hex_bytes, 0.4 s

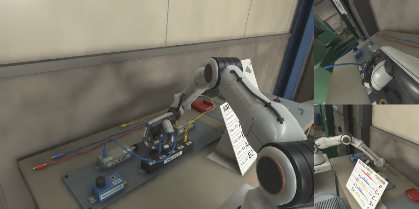R 40 556 762, 9 49 -87, -99 10 -5, 0, tips 23 51 154, 27 81 156, 8 57 91, -15 61 79, -31 60 72. Base. Camera 627, 2 42 91, 100 -5 0

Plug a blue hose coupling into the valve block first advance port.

86C8067DD800800800FFF800800800800800800800800800800800800800800800800800800
